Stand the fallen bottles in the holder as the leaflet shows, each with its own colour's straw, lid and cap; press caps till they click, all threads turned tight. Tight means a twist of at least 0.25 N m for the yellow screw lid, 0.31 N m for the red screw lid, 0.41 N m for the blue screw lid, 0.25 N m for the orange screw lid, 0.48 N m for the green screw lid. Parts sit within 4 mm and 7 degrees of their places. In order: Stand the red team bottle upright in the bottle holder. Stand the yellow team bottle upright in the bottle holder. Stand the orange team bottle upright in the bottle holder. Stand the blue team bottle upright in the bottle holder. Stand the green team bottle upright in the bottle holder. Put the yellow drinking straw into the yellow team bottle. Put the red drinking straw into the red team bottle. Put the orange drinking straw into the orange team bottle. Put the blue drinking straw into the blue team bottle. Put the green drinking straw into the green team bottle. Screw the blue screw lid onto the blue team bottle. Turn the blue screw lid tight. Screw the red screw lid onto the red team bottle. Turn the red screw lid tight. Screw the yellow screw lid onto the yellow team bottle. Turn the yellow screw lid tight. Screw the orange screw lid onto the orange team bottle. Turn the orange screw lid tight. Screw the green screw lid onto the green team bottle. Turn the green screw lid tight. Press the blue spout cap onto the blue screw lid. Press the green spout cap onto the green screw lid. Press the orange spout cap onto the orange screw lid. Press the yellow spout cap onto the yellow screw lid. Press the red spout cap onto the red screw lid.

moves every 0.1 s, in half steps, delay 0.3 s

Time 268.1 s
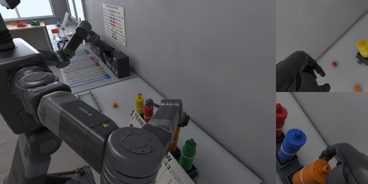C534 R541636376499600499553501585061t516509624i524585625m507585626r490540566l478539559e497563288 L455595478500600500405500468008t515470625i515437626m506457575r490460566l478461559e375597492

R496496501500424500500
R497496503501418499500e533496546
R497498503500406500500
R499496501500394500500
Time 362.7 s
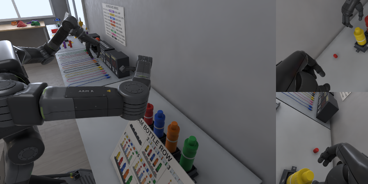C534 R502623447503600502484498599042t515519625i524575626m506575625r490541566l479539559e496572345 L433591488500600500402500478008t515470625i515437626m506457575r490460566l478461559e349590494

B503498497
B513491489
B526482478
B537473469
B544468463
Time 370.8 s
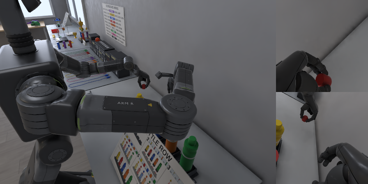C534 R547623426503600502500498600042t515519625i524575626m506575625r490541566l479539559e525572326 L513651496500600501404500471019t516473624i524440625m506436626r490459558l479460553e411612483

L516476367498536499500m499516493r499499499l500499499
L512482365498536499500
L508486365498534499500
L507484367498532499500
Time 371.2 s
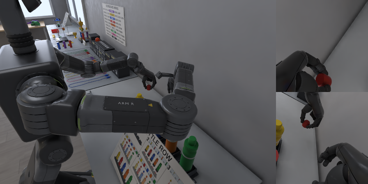C534 R547623426503600502500498600042t515519625i524575626m506575625r490541566l479539559e525572326 L520642473500600500400500495019t516472624i524440625m506436626r490459557l478459551e419610481

L501478368498528499500
L499470369496526498500
L489458387496522500500
L480442412497518501500
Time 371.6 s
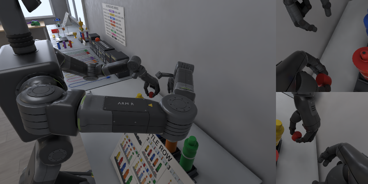C534 R547623426503600502500498600042t515519625i524575626m506575625r490541566l479539559e525572326 L522639447500600500402500518019t516472624i524440625m506436626r490458556l478458551e425613475

L474446443498514499500
L473472467498510499500t501473490r500499500
L477498483
L487504495499504502500
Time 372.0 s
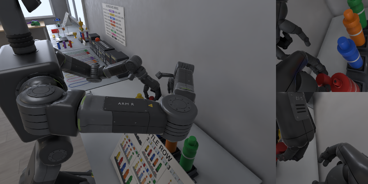C534 R547623425503600502500498600042t515519625i524575626m506575625r490541566l479539559e525572326 L520630426501600498405501532019t516472624i524440625m506436626r490458556l478458551e433613470

hold
hold
hold
hold
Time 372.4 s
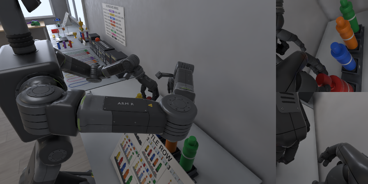C534 R547623426503600502500498600042t515519625i524575626m506575625r490541566l479539559e525572326 L516629423500600498407501536019t516472624i524440625m506436626r490457556l478458551e432613470

hold
hold
L497500501
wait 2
L497498501
hold
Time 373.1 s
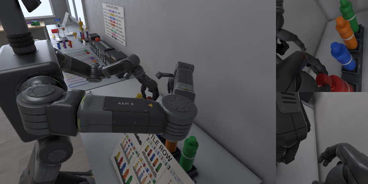C534 R547623425503600502500498600042t515519625i524575626m506575625r490541566l479539559e525572326 L516629423500600497407501536019t516472624i524440625m506436626r490457556l478458551e433613470

L496498500501500498500t500473490i498512495m500517492
L496498500500500496500
L493500501502500492500
L495508502
L496518500i498510496
L498524499
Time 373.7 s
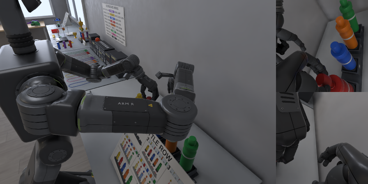C534 R547623425503600502500498600042t515519625i524575626m506575625r490541566l479539559e525572326 L516629423501600498407502536019t515473624i524441625m507435626r490457556l478458551e432613470

L498522499
L498516499t504472490
L497514501
L497512501
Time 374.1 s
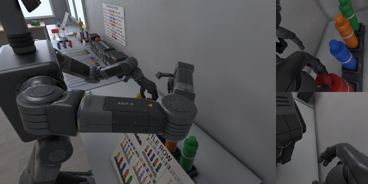C534 R547623425503600502500498600042t515519625i524575626m506575625r490541566l479539559e525572326 L516632423504600498407504536019t513473624i524441625m507435626r490457556l478458551e429615470

L498512499
L498510499
L498514499
L497518501
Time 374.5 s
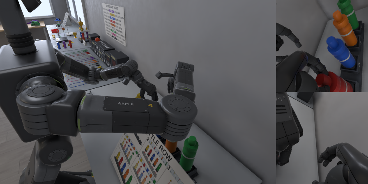C534 R547623425503600502500498600042t515519625i524575626m506575625r490541566l479539559e525572326 L516636423504600498407504536020t514473624i524440625m507436626r490457556l478458551e428616470

L498522499t505472490
L496524500
L497522501
L496522503
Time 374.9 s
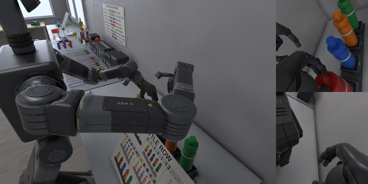C534 R547622425503600502500498600042t515519625i524575626m506575625r490541566l479539559e525572326 L516636423505600498407505536020t514474624i524441625m507436625r490457556l478458551e428617470

hold
Lt503471490i497513496m498513495
hold
hold
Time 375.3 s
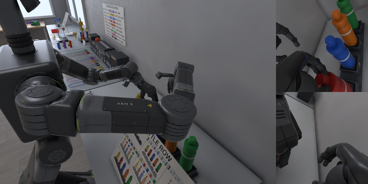C534 R547622425503600502500498600042t515519625i524575626m506575625r490541566l479539559e525572327 L516638423505600498407505536020t515474624i524440625m507437625r490457556l478458551e427617469

L495506504501498503500t501485496i498506498m500507498
L495494504501496503500t501500500i500500499m501500500
L496494503t500501500i500499500m501499500
L497496501t500501500i500499500m501499500
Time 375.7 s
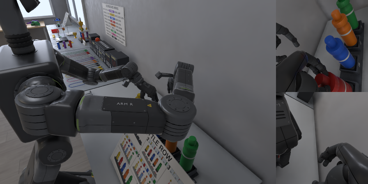C534 R547622425503600502500498600042t515519625i524575626m506575625r490541566l479539559e525572327 L516638423505600498407506536019t515473624i524441625m505436625r490457556l478458551e427617469

Lt500501500i500498500m501498500
Lt500502500i500497500m500498500
Lt500504500i500491500m500495500r500501502l500501503
Lt500502500r500502506
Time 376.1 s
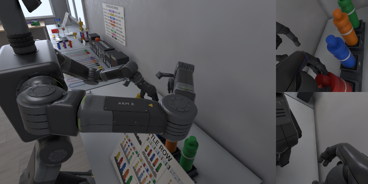C534 R547623426503600502500498600042t515519625i524575626m506575625r490541566l479539559e525572327 L516637423504600499406504535024t515476624i524439625m506434625r490457556l478458551e428617469

Lt501500500i499495500m500497500r500501505l501502506
Lt500499500l500501504
L498478499500498500500t500501500i500498500m500498500r500500502l500500503
L498442499500494500500t500501500i500498500r500500502l500500502
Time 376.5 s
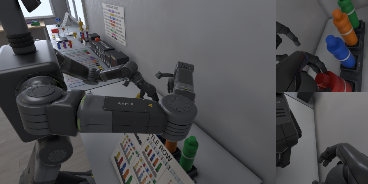C534 R547623425503600502500498600042t515519625i524575626m506575625r490541566l479539559e525572326 L516637423504600499406504535034t515479624i524430625m506429625r490459560l478459554e428617469

L498410499500484500500r500500502e537464507
L498396499501472503500r500500502l501500501
L498392499502462505500l501500501
L498392499502456505500
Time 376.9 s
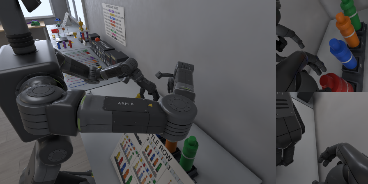C534 R547623426503600502500498600042t515519625i524575626m506575625r490541566l479539559e525572326 L516630423504600499405504532036t515479624i524428625m506427625r490459563l478460558e429616470

L498400499500460504500r500501501
L498410499501468503500e552438497
L498436499501480503500r500501501e536440509
L497466501502490501500e518462510
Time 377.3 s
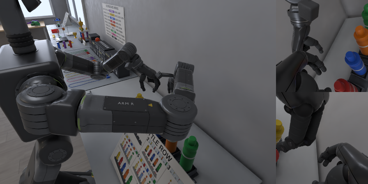C534 R547623425503600502500498600042t515519625i524575626m506575625r490541566l479539559e525572326 L516610423501600500400501506036t515479624i524428625m506427625r490459565l479460559e440607469

hold
hold
hold
hold
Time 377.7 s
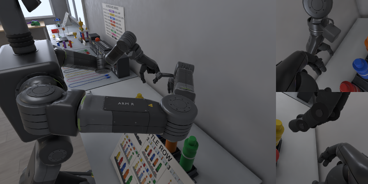C534 R547623425503600502500498600042t515519625i524575626m506575625r490541566l479539559e525572326 L516599423500600500400500494036t515479624i524428625m506427625r490460566l479460559e447597469

hold
hold
hold
hold
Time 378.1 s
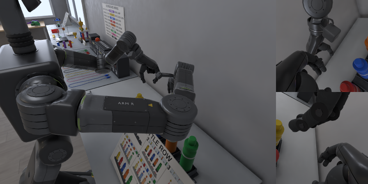C534 R547623425503600502500498600042t515519625i524575626m506575625r490541566l479539559e525572326 L516599423500600500400500494036t515479624i524428625m506427625r490460566l479460559e447597469

hold
hold
hold
hold
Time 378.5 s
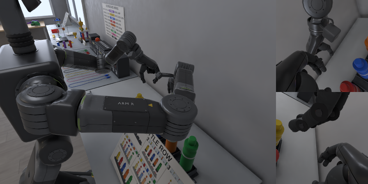C534 R547623425503600502500498600042t515519625i524575626m506575625r490541566l479539559e525572326 L516599423500600500400500494036t515479624i524428625m506427625r490460566l479460559e447597469

done
